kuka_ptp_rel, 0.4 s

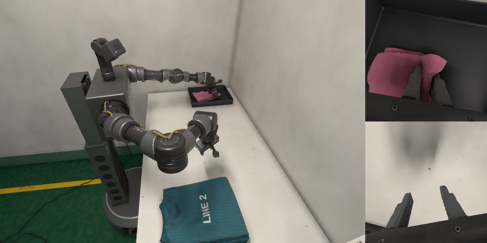R joints 111 58 -112 114 -62 14 36, 491 -317 143, 10 33 -94, -91 -34 -22, 49. L joints 83 6 -147 14 -43 25 -56, 805 391 27, 42 27 -87, 0 -96 -29, 17. Torso joints 687. Base. Camera 249 -970 875, 14 78 -61, 98 -20 -3

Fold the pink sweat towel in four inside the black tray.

L: PTP_REL {A1 0.10, A2 0.35, A3 0.65, A4 0.02, A5 -0.27, A6 -0.46, A7 -0.89}
L: GRIP(7.4)
